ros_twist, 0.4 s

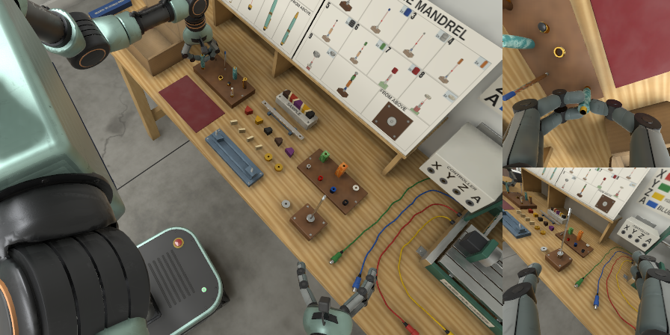R 408 -351 194, 75 55 -36, 66 -65 39, 126, tips 0 -75 146, 12 74 147, -12 74 147. L 506 426 66, 5 3 -100, -96 27 -4, 5, tips 0 12 129, 12 -10 130, -12 -10 130. Base. Camera 170 -336 927, 27 35 -90, 84 -54 4

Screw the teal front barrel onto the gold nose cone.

right_twist: {linear: {x: 0.001, y: 0.001, z: 0.000}, angular: {x: 0.00, y: 0.00, z: 0.00}}
right_gripper: {position: 0.126}
right_thumb: {thumb_x: 0.000, thumb_y: 0.000, thumb_z: 0.000}
right_index: {index_x: 0.000, index_y: 0.000, index_z: 0.000}
right_middle: {middle_x: 0.000, middle_y: 0.000, middle_z: 0.000}
left_twist: {linear: {x: 0.000, y: -0.001, z: 0.012}, angular: {x: 0.00, y: -0.04, z: 0.81}}
left_gripper: {position: 0.000}
left_thumb: {thumb_x: 0.000, thumb_y: 0.004, thumb_z: 0.002}
left_index: {index_x: 0.000, index_y: 0.000, index_z: 0.000}
left_middle: {middle_x: 0.000, middle_y: 0.000, middle_z: 0.000}
cmd_vel: {linear: {x: 0.000, y: 0.000}, angular: {z: 0.000}}
